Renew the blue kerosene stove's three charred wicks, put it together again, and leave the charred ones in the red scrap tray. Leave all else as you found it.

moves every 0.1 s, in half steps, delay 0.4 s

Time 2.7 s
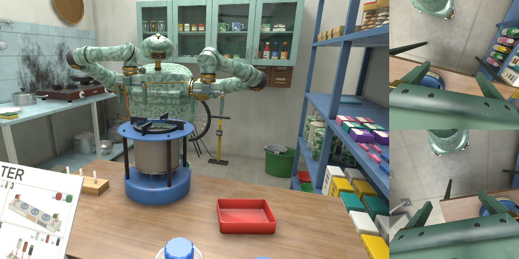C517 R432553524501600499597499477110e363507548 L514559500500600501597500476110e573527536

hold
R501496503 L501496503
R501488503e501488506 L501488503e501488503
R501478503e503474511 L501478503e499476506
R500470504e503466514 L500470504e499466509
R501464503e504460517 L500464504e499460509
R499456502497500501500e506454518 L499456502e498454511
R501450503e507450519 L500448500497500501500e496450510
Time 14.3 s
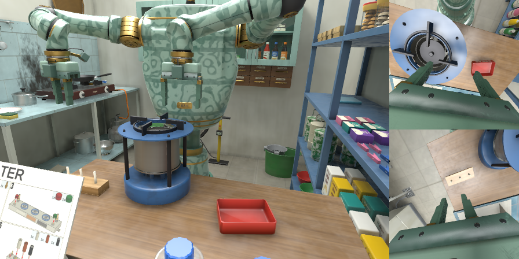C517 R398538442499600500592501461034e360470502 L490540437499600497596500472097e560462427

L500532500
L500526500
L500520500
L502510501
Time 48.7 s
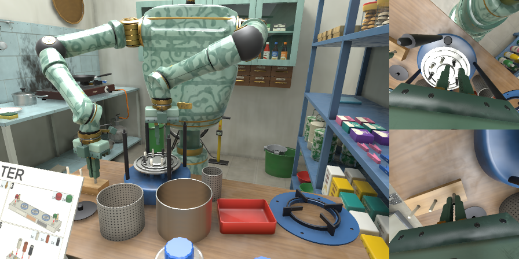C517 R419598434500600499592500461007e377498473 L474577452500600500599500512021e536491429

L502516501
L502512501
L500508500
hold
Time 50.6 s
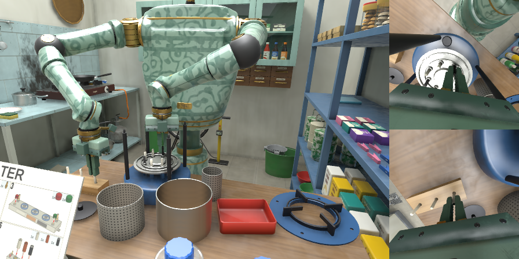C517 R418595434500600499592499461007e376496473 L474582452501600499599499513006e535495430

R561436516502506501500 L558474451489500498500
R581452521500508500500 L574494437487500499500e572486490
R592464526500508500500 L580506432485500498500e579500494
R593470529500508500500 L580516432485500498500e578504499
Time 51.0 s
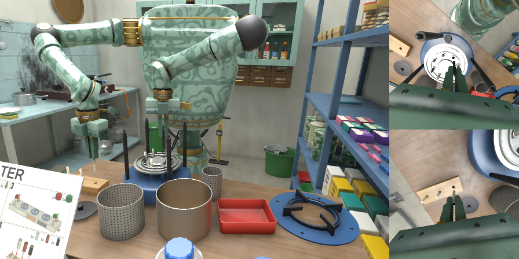C517 R420578435501600499592499461007e372486476 L475566451500600499599500513006e538482427

R593474529501508498500 L577522432485500498500e573506503
R594480530501508498500 L577526432485500498500e571512506
R595484528501508498500 L578526430485500498500e571516511
R594488527500508500500 L577528432485500498500
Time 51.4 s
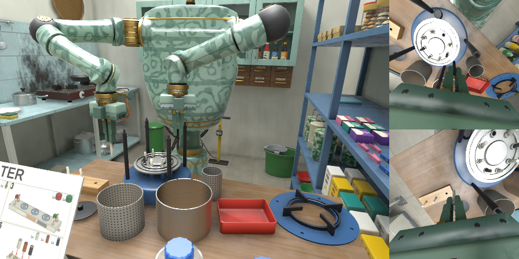C517 R436567439500600499590499456007e377483470 L490563438501599490599500513006e554479425

R589490527500508500500 L576530434485500498500
R574494524499506497500 L576530434484500499500
R557496518499504497500 L576530434484500499500
R531496510 L573530435485500498500
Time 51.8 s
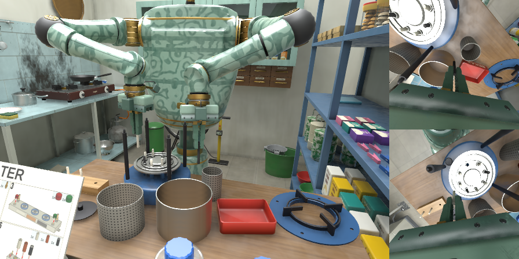C517 R454563445501600499587499451007e389484458 L505568424503598480599500512006e570481427

R510498504 L570528440487498499500
L559522449488498500500e532510517
L546518460491500499500
L525510478
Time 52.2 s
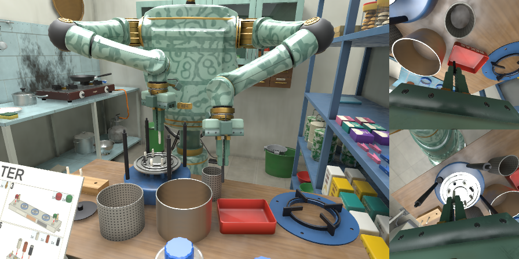C517 R473561451501600499584499446007e403487450 L524576407504595468599500512006e585485431

hold
L498498499498500499500
hold
L499498502
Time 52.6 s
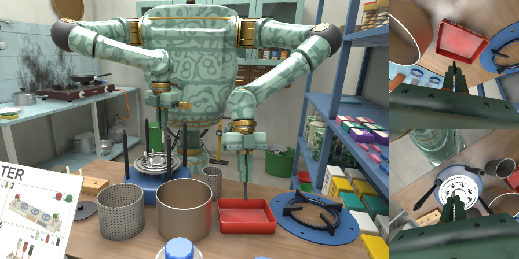C517 R475561451501600499584498446007e404487450 L538581396505592460599500512006e592488435

R502502501 L502500501
R501520503 L500512500
R498540503499500502500e508534502 L499526502
R498548503e505536503 L498536503
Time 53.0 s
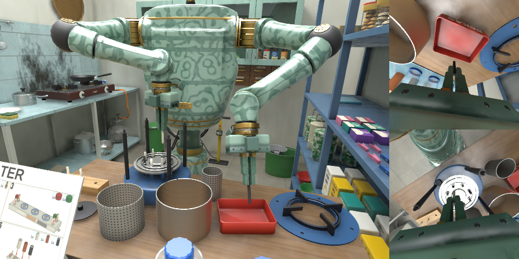C517 R474561451501600499584498446007e404487450 L539581395505591460599500512006e592488436

R498546503499500502500 L500540504
R499538502 L500538504
R499532502 L501534503
R502530501 L501530503
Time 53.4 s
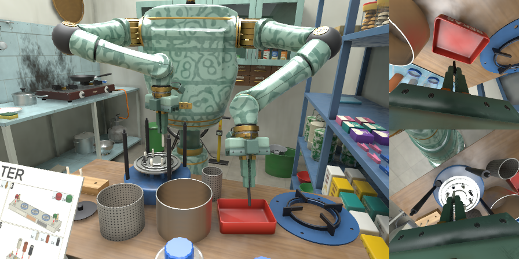C517 R474565452501600499584499446007e405490450 L539584395505591460599500512006e592490435

R500530500 L501526503
R499530502 L500520500
R500528500 L500518500
R502524501 L499514502
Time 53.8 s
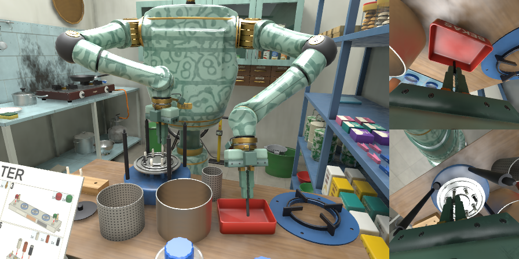C517 R474574452500600499584499446007e406496450 L539593396505591460599500512006e589496435

R499520502 L501512503
R499510502
L500500500
hold
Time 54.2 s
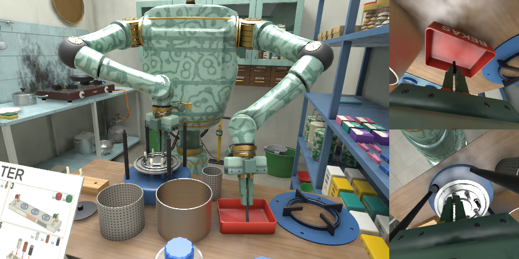C517 R474581452500600499584499446007e407500451 L539598396505591460599500512006e588500436

hold
R502498501500500500514 L500498500500500500515
hold
R500496500 L500496500e498492496
R500490500 L499492502
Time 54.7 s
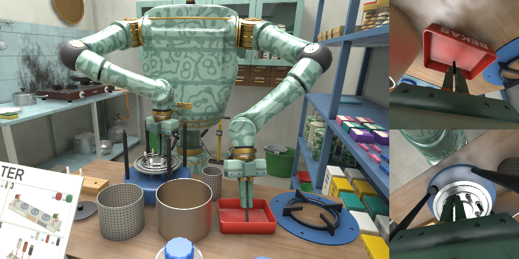C517 R474584452500600499584499446007e407501451 L539600396505591460599500512006e588501436

R499474502 L499474502
R497456501 L498456503
R489442498 L489440510502500501500
R477438495 L474432519506500501500
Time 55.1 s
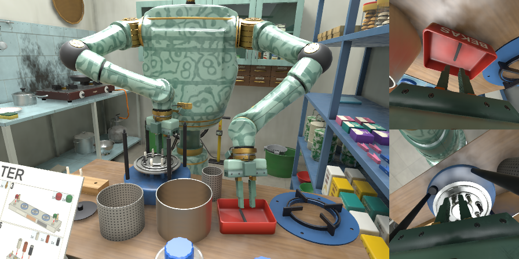C517 R474583452500600499584499446021e407501451 L539599396505591460599500512021e587500436

R447456491502496501500 L454436533511500502500e488456485
R420478486502494501500 L438444547513500501500
R404494484501494498500 L430448553514500499500
R400500483501492498500 L428450552514500499500
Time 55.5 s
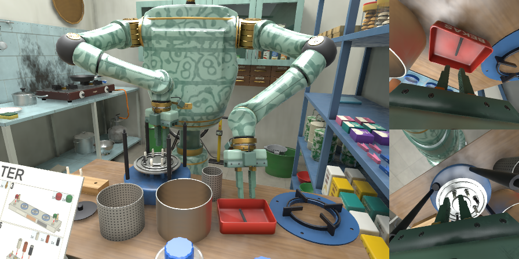C517 R473575452500600498584499446021e405495451 L538591397505592460599500512021e590495435

R401500482500492500500 L427452554516500501500
R401502482501494503500 L428454557517500503500
R401506482502494501500 L425464557517500503500
R403512483500494500500 L422478558516500501500
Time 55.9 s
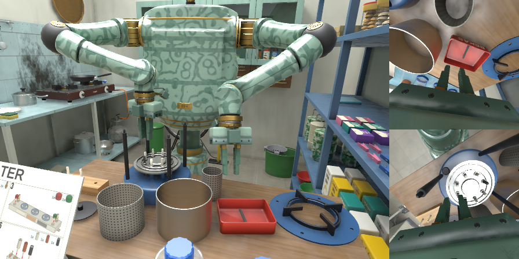C517 R458568449501600499586499449021e390488457 L526578405504595468599500512021e585487432

R406528485500494500500 L418492560518500502500
R413544484500492500500 L418500560518500502500
R420552486499494502500 L422506558518502502500
R426554487499496502500 L427506554515500502500
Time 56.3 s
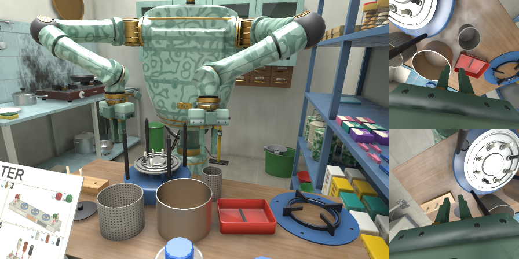C517 R436569444501600499589499454021e375483471 L509568417502598479599501513021e574481428

R438546490500496500500 L440510545512500503500
R453536492500496500500 L453514535511500502500
R474520496 L476510520
R492506498499500502500
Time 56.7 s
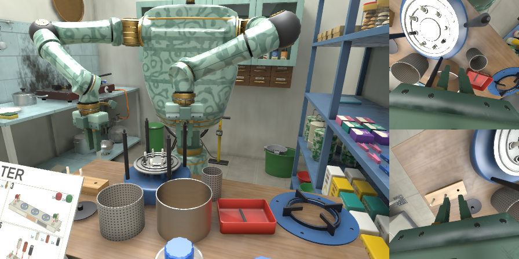C517 R416578440501600499591499458021e369485481 L491568430502600492599499512021e557482426

hold
R502498501
hold
hold
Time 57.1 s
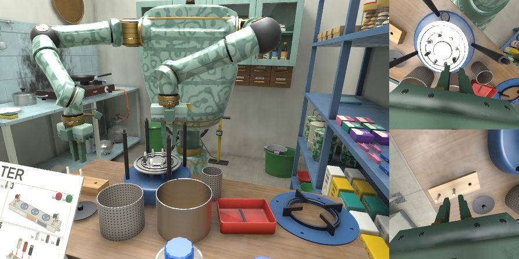C517 R406586439501600500592499461021e368488483 L481570438501600499599499513021e547486426

R500514500 L500518500
R501530498 L500538500
R499536497 L499546502
R499532497 L500542500
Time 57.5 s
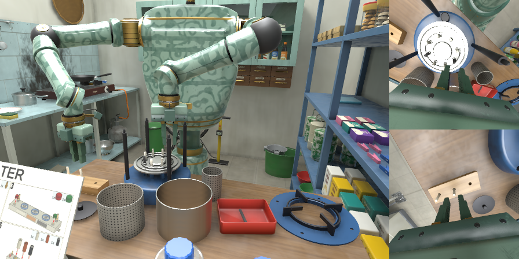C517 R405586438501600499592499461021e368488483 L481570438501600499599500513021e547486426

R500528500 L500536500
R501522503 L499528502
R502518501 L500522500
R500514500500498500500 L502518501
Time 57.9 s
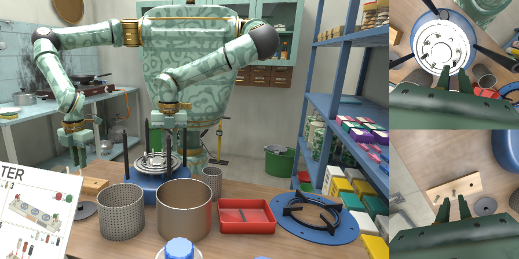C517 R405592438501600500592499461021e369491481 L481577438501600499599499512021e546491427

R500508500 L502510501
hold
hold
hold
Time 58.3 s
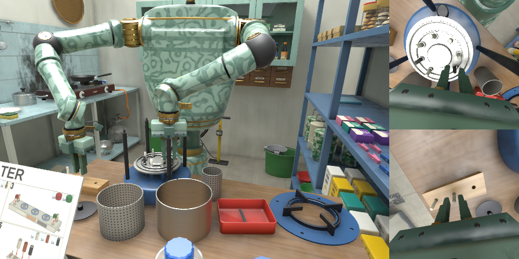C517 R405597438501600500592499460021e371494480 L481584438501600499599499512021e545496428

hold
R500498500500500500479 L500500500500500500479
hold
hold
hold
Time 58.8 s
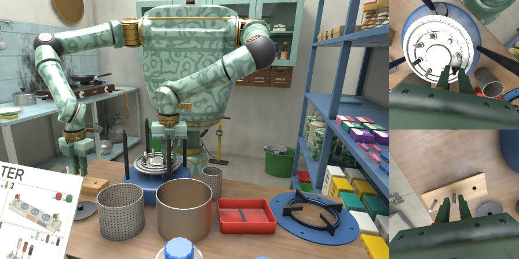C517 R405598438501600500592499461021e371495480 L481585438500600499599500512021e545497428

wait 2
R502484501 L500484500
R502466501 L500466500
R500448500 L502446501
R502432501 L502432501
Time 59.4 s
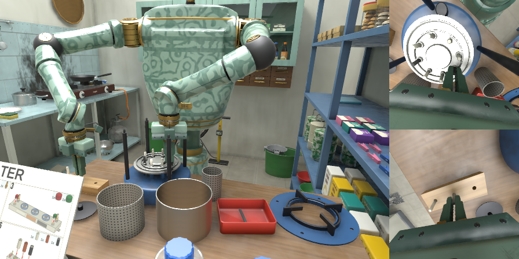C517 R405598438501600500592499461007e371495480 L481585438501600499599500512006e545497428

R506416501 L507422497503500499500
R516408501500498500500 L517424492504498500500
R538412500500494500500 L540450477508492502500
R559418499502490501500 L562480463512488503500
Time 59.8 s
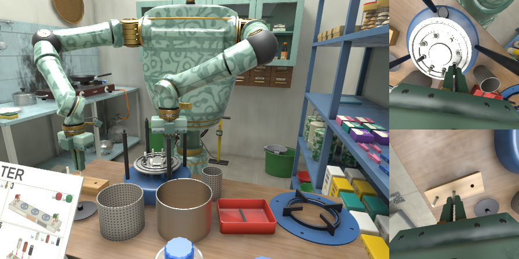C517 R405593438501600499592499461007e369491481 L481580438500600499599500512006e546492427

R575424497502488501500 L578502454516486505500
R578428499502488501500 L582516450517484506500
R577428500501488498500 L585522449517482506500
R575428499501488498500 L585522449516482505500
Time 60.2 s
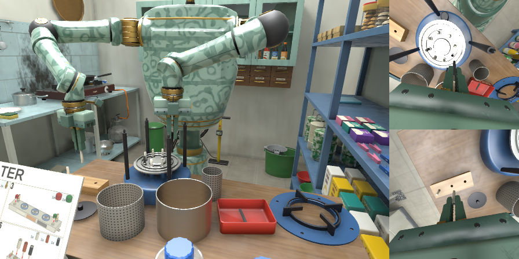C517 R409572438501600498593499463007e366482485 L485564435499600502599501515006e553481425

R575428499500486500500 L582522450516482505500
R578430499500486500500 L582524450516482505500
R578444499500488500500 L582528450516482505500
R580462500500488500500 L581530451514484504500
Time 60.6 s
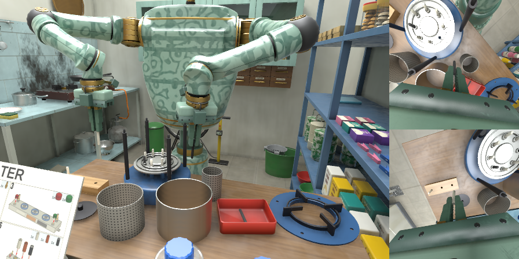C517 R426556438500600499596499472007e370474478 L503566424494599515596502527006e574485428

R584498500501486498500 L578534454514484504500
R585532498501484498500 L571538457514486504500
R585552498500484500500 L561534462511488505500
R584558500498486499500 L547526470508490502500
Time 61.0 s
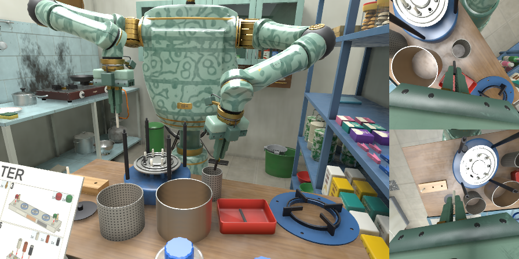C517 R443541438500600499598500482007e379467468 L521572413487596526591502541006e587490433

R582558501498486499500 L526514485504494500500
R577556500499486497500
R566550500499488497500 L500500500
R549538500498492499500
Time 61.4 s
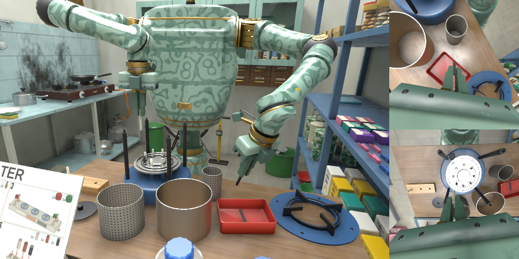C517 R462546438500600500600500493007e395470455 L537579404480592534586501550006e590496436

R526522500498496499500
R507508500
hold
L499498502
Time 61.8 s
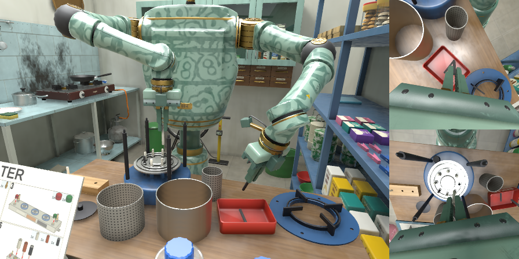C517 R478558438500600500600500503007e411478447 L540581402478591535585500553006e590498436

R500502500 L501502503
R501520503 L502512501
R501540503500498500500 L500526500
R501546503 L498536499
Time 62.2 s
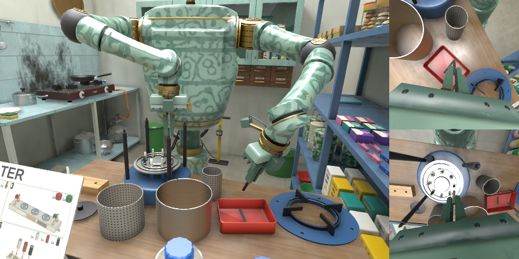C517 R482561438501600499600499505007e414480445 L540581402479591535585500553006e589498436

R499544502 L498540499
R499536502 L500538500
R501532503 L502534501
R502530501 L502530501498498499500
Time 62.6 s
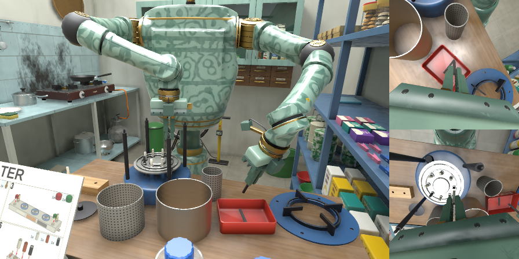C517 R482564438501600499600499505007e415483445 L541583402478591535585500553006e588500436

R500530500 L499526502
R500528500 L500520500
R499528502 L500518500
R501524503 L500514500
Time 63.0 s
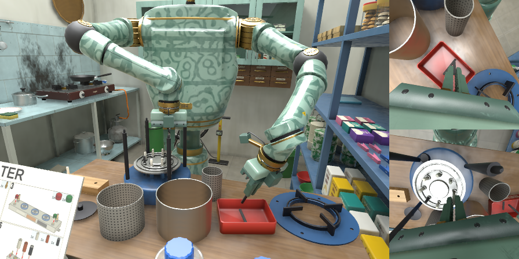C517 R482573438501600499600499505007e417489446 L540592402479591535585500553006e585505436

R502518501 L500512500
R502510501
hold
hold
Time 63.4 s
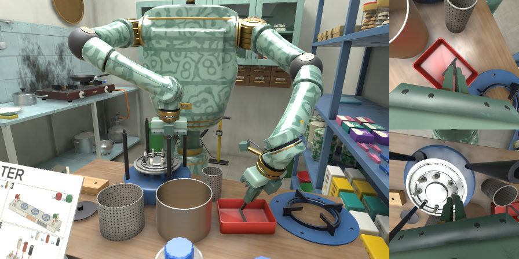C517 R482581438501600499600499505007e418493446 L541598402479591535585500553006e582508436

hold
R499498502500500500514 L502504501498500499515
hold
R500496500 L501502503
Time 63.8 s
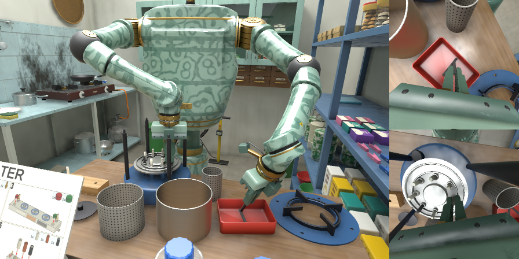C517 R482584438501600499600500505007e419495446 L540599401478591535585500553006e581509436

R500490500 L499492502
R500474500 L500472500
R498454499 L496452502500502500500
R490434501 L486434508497506501500
